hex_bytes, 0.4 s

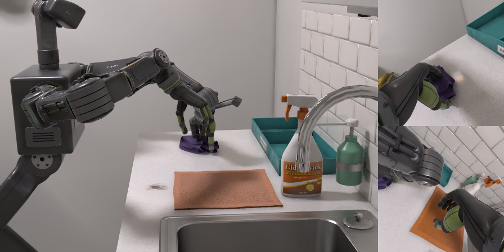R 6 387 1442, -1 100 1, 100 0 6, 34, tips 15 23 124, 21 71 125, 4 72 125, -13 72 122, -28 74 109. L 57 497 1677, 8 98 18, 16 16 -97, 66, tips 15 -6 124, 21 -87 125, 4 -87 125, -12 -88 121, -27 -88 109. Base. Camera 1438, 0 25 97, 100 2 0

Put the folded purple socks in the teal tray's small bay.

800800800800800800A6C8008008008008008008008008008008008008008008008077FF85D8007F980B4FB800800800800800800800800800800800800800800800800800800
